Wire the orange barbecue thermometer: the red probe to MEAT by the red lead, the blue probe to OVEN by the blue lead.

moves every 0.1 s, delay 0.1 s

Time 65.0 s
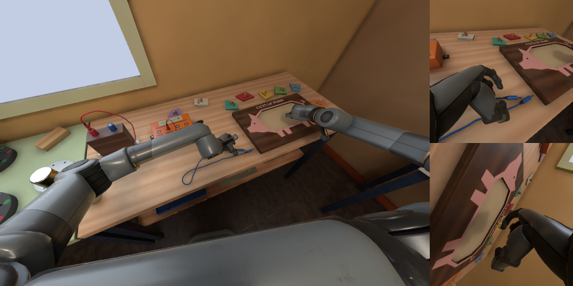C554 R609621389550539577413528541028t517516608i527577609m506544575r487540566e624558265 L525641345565576501521483404019t517478608i526429609m506457575r487460567e417590285 E491553

Lt500515514i501487514
R500500500 Lt500511511
Li500496504
Li500498501
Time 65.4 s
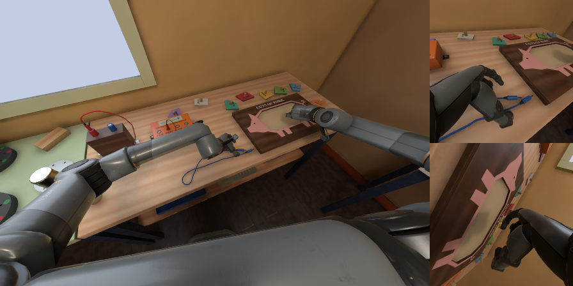C554 R609621389550539577413528541028t517516608i527577609m506544575r487540566e624558265 L525641345564576501521483404044t517495622i527413623m506457575r487460567e417590285 E491553

hold
hold
L501499502500500502500
L504498506502501507500
L508498512504502513500
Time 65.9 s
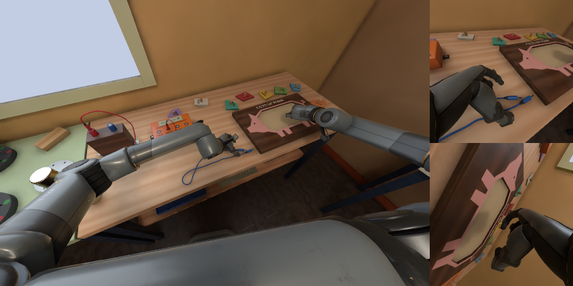C554 R609621389550539577413528541028t517516608i527577609m506544575r487540566e624558265 L525641345564577501521484404046t517496622i527411624m506457575r487460567e418590285 E491553

L513499519505502519500
L515501521505502520500
L512505515505502517500
L506509508504502512500e522490510
